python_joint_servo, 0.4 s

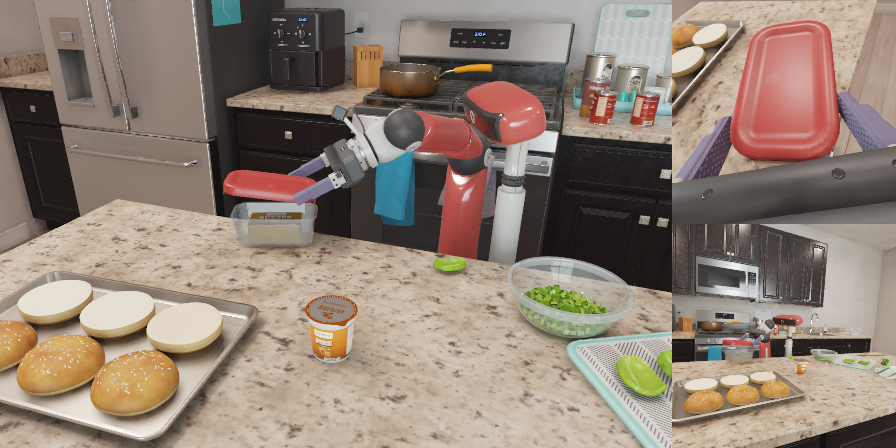R joints -84 -18 -8 92 -50 61 -129, 311 338 1022, 77 45 -44, 51 -86 2, 100. Torso joints 186. Camera -106 1186 1369, 34 -85 -41, -93 -37 0
arm.servo_j([-1.472, -0.306, -0.143, 1.607, -0.868, 1.061, -2.255])
arm.gripper.move(0.100)
torso.move(0.186)

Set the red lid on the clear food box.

arm.servo_j([-1.476, -0.342, -0.129, 1.651, -0.874, 1.055, -2.249])
arm.gripper.move(0.078)
